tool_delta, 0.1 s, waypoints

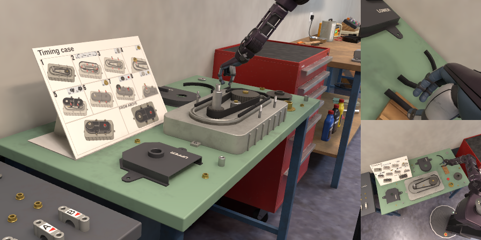R 224 405 1673, 0 100 0, -85 0 52, 18, tips 12 24 104, 20 55 105, 5 55 105, -8 33 55, -18 33 50. Base. Camera 455, 2 33 94, 100 -7 0

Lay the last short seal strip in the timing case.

R500499519500500500499t500501500i500500500m500500500r500500499l500500500 B500500500
